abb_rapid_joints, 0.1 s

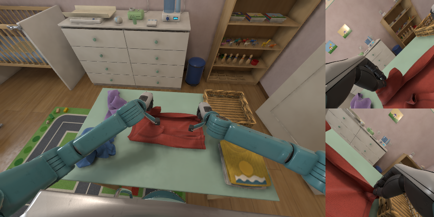R joints 46 39 -73 108 -3 -67 78, 522 -151 842, 29 0 -96, 96 0 29, 0, tips 15 39 125, 20 52 126, 4 50 125. L joints 31 24 -48 114 -5 -75 50, 516 105 892, 29 -1 -96, -95 7 -29, 0, tips 15 -38 125, 23 -50 125, 5 -49 125. Torso joints 326. Base. Camera 136 6 1375, 61 5 -79, 9 -100 0
T_ROB_R: MoveAbsJ [46.3,38.5,-73.0,107.9,-3.3,-67.5,78.2], vmax, fine, tool0;
T_ROB_R: g_MoveTo 0.0;
T_ROB_R: Set_thumb [14.9,38.9,125.2];
T_ROB_R: Set_index [20.4,51.6,126.0];
T_ROB_R: Set_middle [3.8,49.8,125.2];
T_ROB_L: MoveAbsJ [31.2,24.2,-47.9,113.7,-5.5,-74.8,50.1], vmax, fine, tool0;
T_ROB_L: g_MoveTo 0.0;
T_ROB_L: Set_thumb [15.0,-38.2,124.7];
T_ROB_L: Set_index [23.0,-49.9,125.5];
T_ROB_L: Set_middle [4.8,-49.5,125.1];
Set_torso [326.2];
Set_base [0.0,0.0,0.0];

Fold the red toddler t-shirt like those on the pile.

T_ROB_R: MoveAbsJ [44.2,39.2,-73.5,109.6,-8.0,-67.9,80.1], vmax, fine, tool0;
T_ROB_R: Set_thumb [17.0,58.3,118.3];
T_ROB_R: Set_index [19.6,38.9,121.0];
T_ROB_R: Set_middle [4.3,45.2,122.9];
T_ROB_L: MoveAbsJ [27.1,24.9,-49.3,116.8,-11.8,-74.8,53.5], vmax, fine, tool0;
T_ROB_L: Set_thumb [16.8,-56.4,117.9];
T_ROB_L: Set_index [20.3,-38.7,120.9];
T_ROB_L: Set_middle [4.8,-45.5,123.1];
